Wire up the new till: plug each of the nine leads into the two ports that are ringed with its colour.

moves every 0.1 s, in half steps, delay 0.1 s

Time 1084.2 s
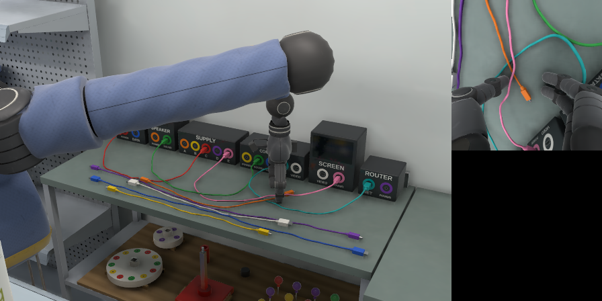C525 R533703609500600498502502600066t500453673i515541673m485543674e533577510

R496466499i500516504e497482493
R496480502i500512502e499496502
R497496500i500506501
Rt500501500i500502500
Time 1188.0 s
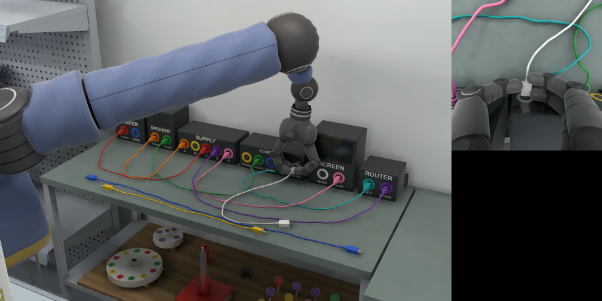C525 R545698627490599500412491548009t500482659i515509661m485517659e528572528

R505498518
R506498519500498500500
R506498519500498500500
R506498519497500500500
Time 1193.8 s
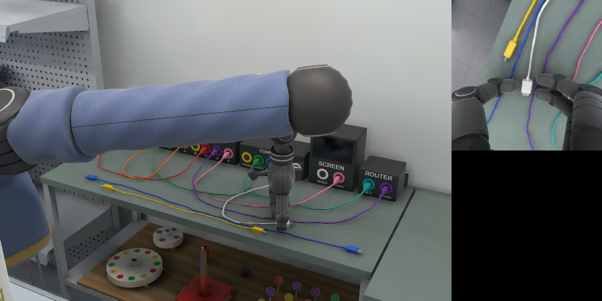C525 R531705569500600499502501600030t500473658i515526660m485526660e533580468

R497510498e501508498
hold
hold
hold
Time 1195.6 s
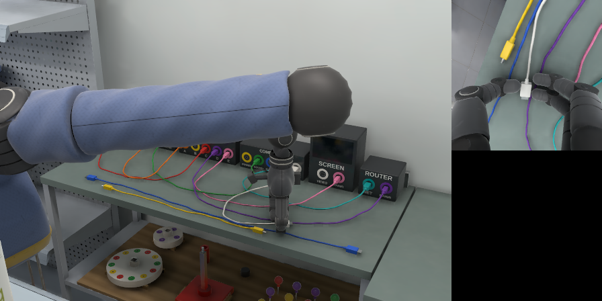C525 R531707569500600500503500600018t500478658i515519660m485519659e533581469

Rt500504500i500495500m500496500
Rt500499500i500495500m500501500
Rt500498500i500495500
Ri500495500
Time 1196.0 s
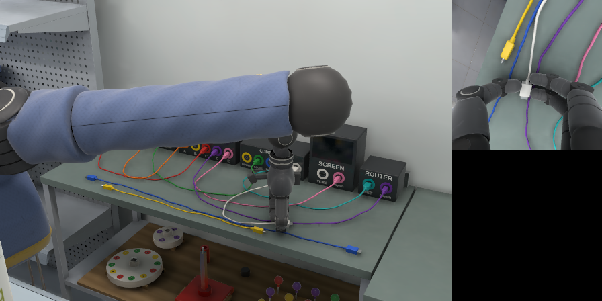C525 R531707569500600499503501600014t500479659i515513660m485518660e533581469

Ri500495500
Ri500495500
Ri500495500
Ri500495500
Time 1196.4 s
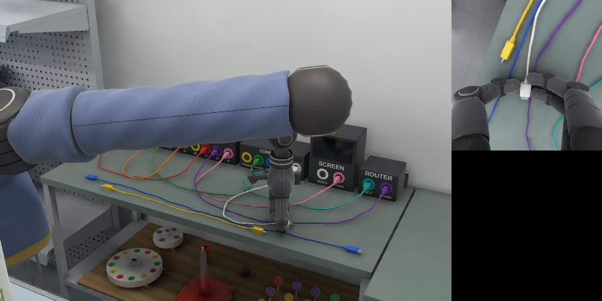C525 R531707569500600499503501600013t500478659i515508660m485519659e533581469

Ri500495500
Rt500507497i500497498m500497499
Rt500516492i500490493m500489495
Rt500524486i500484488m500483491
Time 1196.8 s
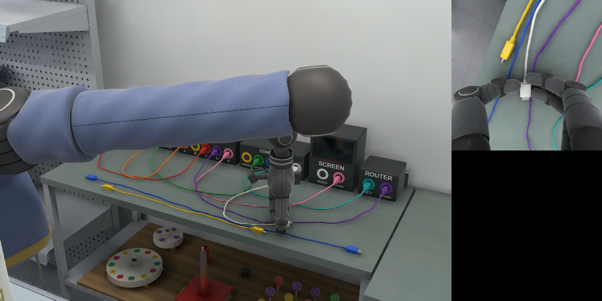C525 R531707569500600499503501600011t500479658i515507660m485518659e533581469

Rt500524485i500481487m500481490
Rt500524485
Ri500480487
hold
Rt500524484m500481490
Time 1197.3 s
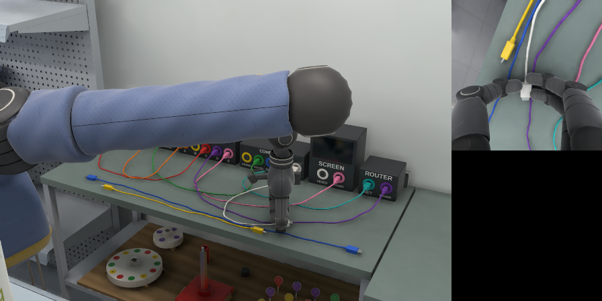C525 R531707569500600499503501600008t500481659i515507661m485517659e533581469

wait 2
R497498500
R497492500
R497484500
R498474499
R498466499
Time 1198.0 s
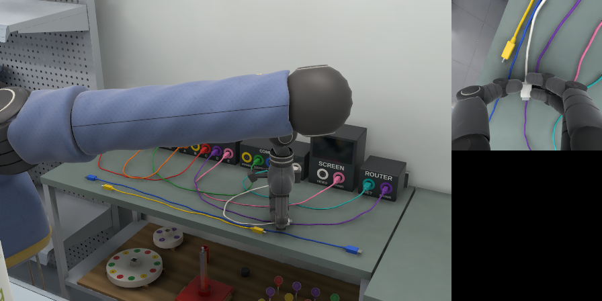C525 R531705569500600499503501600008t500481659i515507661m485517659e533581468

R497464500
R494464501
R496472499
hold
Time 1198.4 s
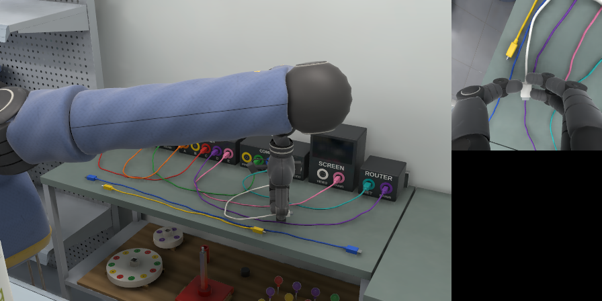C525 R531698569500600500503500600008t500481659i515507661m485517659e533579467

hold
hold
R497496500
hold
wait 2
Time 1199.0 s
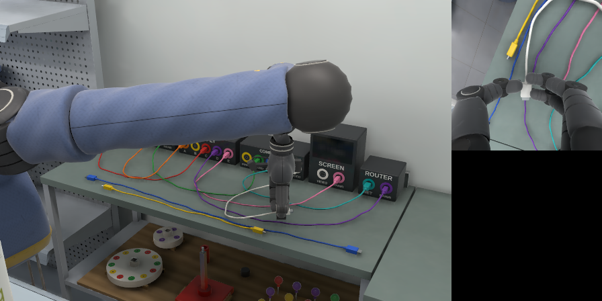C525 R531698569500600499503501600008t500481659i515507661m485517659e533578467

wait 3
R511480520500484500500
R523466538500470500500e501476537
R528462547499464502500
R528468544499462502500
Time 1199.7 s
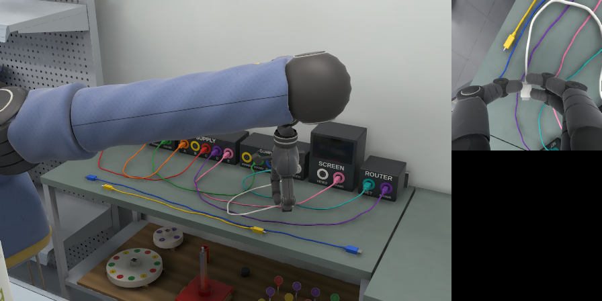C525 R535694574500600499489501599008t500481659i515507661m485517659e533576470

R526476540500460500500
R525484537500460500500
R525490534500462500500
R524492536498462499500e500486546
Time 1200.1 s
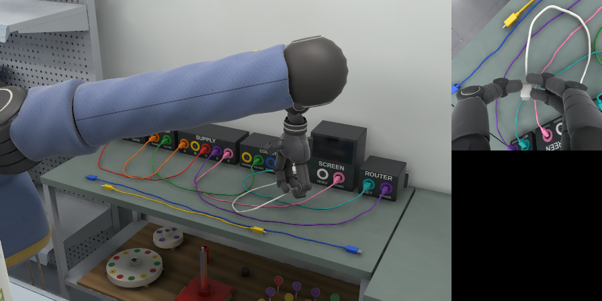C525 R541690582498600499461501592008t500481659i515507661m485517659e533572479

R522494535498462499500e498486548
R523496538500462500500e498490548
R524500539500462500500
R526504543498462499500
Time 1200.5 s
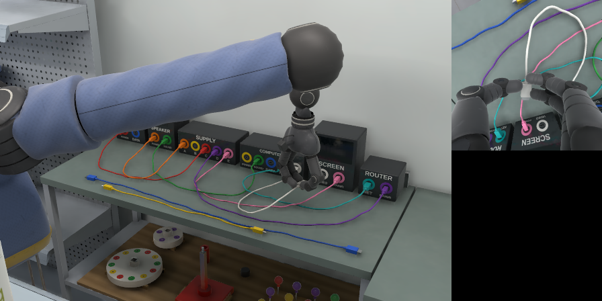C525 R546690590498600497437501577008t500481659i515507661m485517659e532568489

R532510549498462499500
R536518557498464499500
R536526560501470498500e495510577
R534526556501476498500
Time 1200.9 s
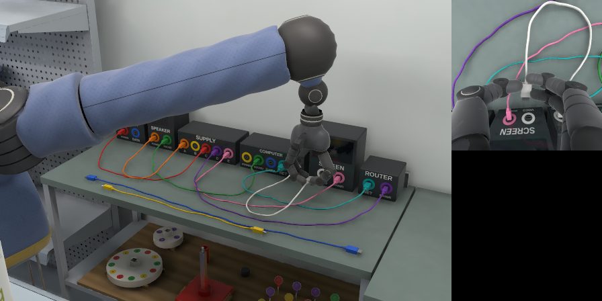C525 R554693601499600496418501558008t500481659i515507661m485517659e532568503

R520516534501486498500
hold
hold
hold
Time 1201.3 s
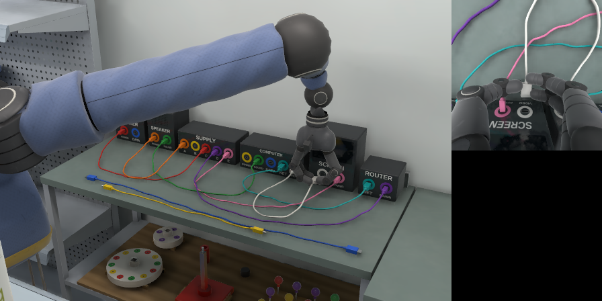C525 R558697607499600496414501550008t500481659i515507661m485517659e531569512

hold
hold
hold
hold
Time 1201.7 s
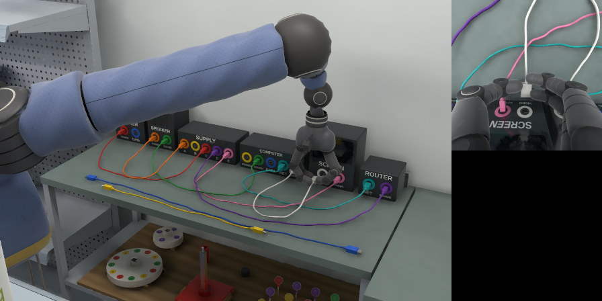C525 R558697607499600496414501550008t500481659i515507661m485517659e531569512

hold
hold
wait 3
R503496509499500502500
R508494520500500503500
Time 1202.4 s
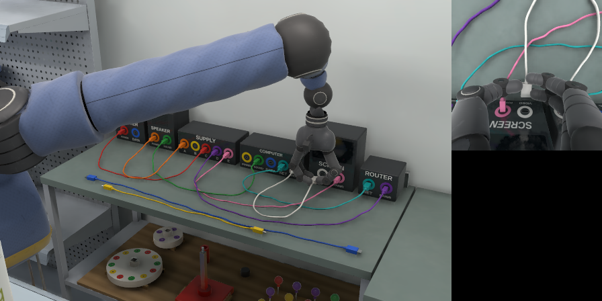C525 R558697607499600496414501550008t500481659i515507661m485517659e531569512

R511494527500500503500
R510496524502500504500
R509496518500500503500
R506496512500500503500
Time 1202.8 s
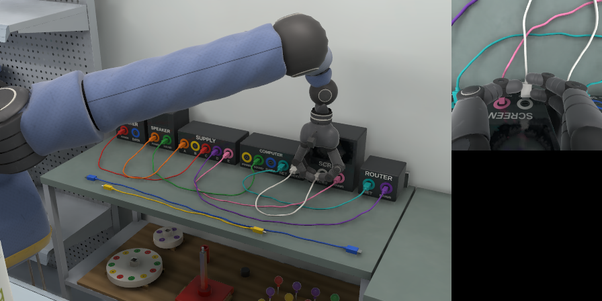C525 R561697612496600497414498550008t500481659i515507661m485517659e530570517

R504498512
R500504510
R501506508
R501506506
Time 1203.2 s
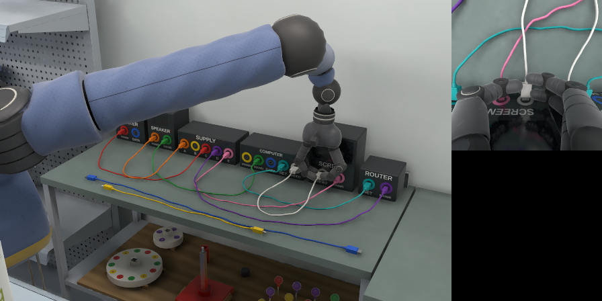C525 R562697614495600497414498550008t500481659i515507661m485517659e530572520

R499506504
R500504503
R502502501
R502500501t500524484i500478486
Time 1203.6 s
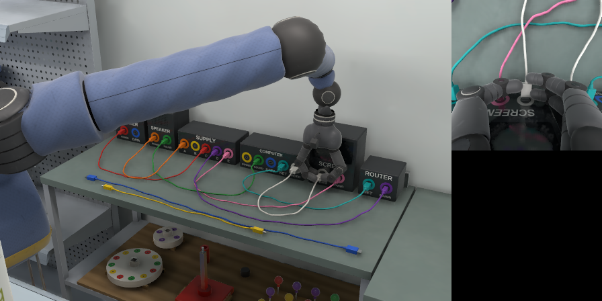C525 R563699615496600497414498550008t500482659i515507661m485517659e530573521

R498498503
R495498507
R497498508
R500498507500500500500
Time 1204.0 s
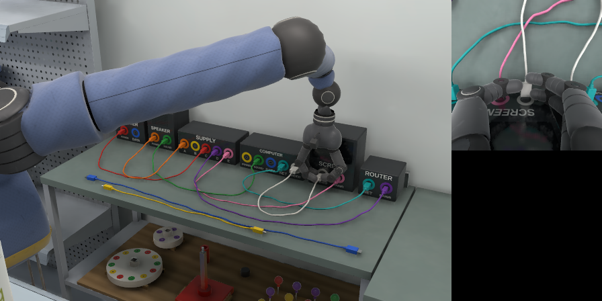C525 R563699615496600498414498551008t500482659i515507662m485517659e530573521

R501496508501500498500
R501496508501498498500
R501496508501498498500
hold
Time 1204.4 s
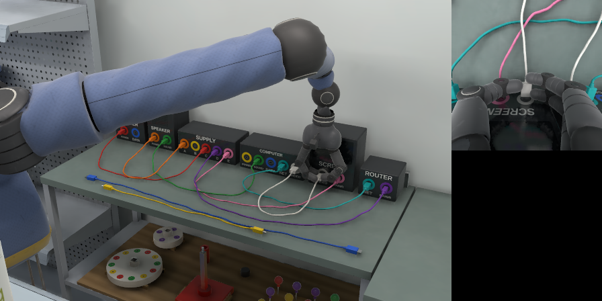C525 R563699616498600500414498550008t500482659i515507662m485517659e530573519

hold
R502496511506500499500
R504496515511500495500
hold
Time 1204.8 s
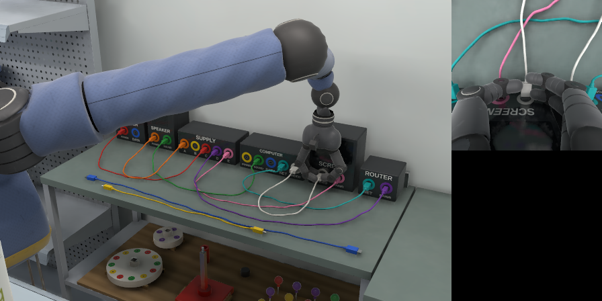C525 R563699616499600502414498551008t500482659i515507662m485517659e531573518

Rt500525483i500478484m500480489
hold
hold
R499494504496498502500
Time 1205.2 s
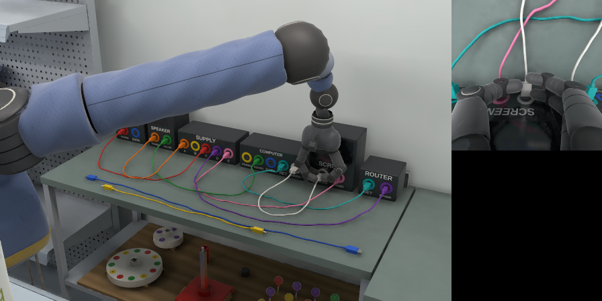C525 R563699616500600504414498551008t500482659i515507662m485517659e531574516

R493494495491498506500e492494529
R488492482488500506500
R479490468491500506500
R473486454
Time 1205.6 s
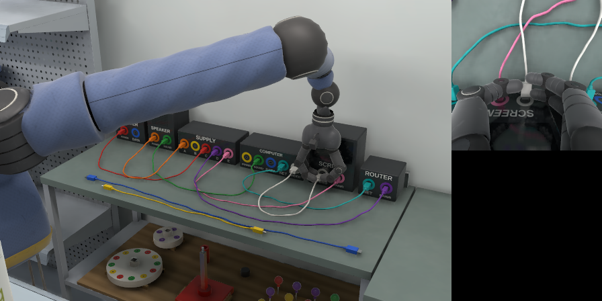C525 R562699614496600498414498550007t500482659i515507662m485517660e530572519

R476484454
R483488471
R491496491
hold
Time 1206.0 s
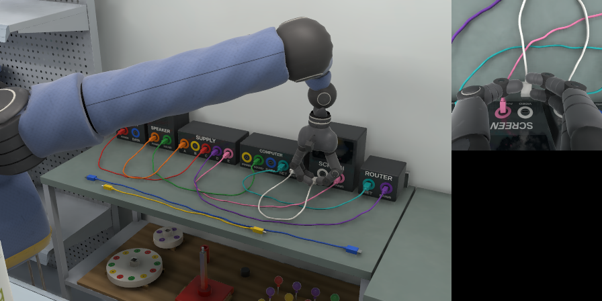C525 R558696606495600497414497550007t500482659i515507662m485517660e531571511

hold
R497496498
R498494499
R503494509
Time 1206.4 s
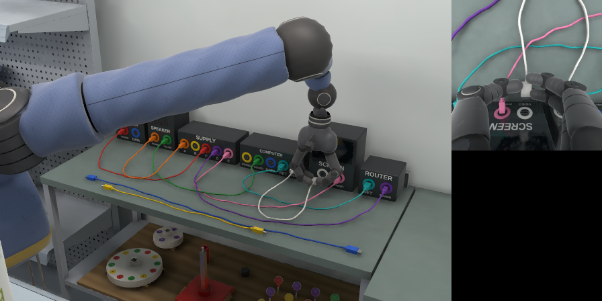C525 R558697607495600497414497550007t500482659i515507662m485517660e531571511

R510496521
R511496527497498500500
R511496527
R508494523
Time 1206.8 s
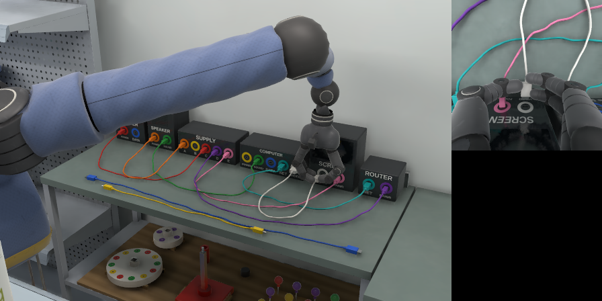C525 R560697611495600496413497550007t500482659i515507662m485517660e531571516

R507496515501500498500e496502524
R503500509
R501504508
R501508506
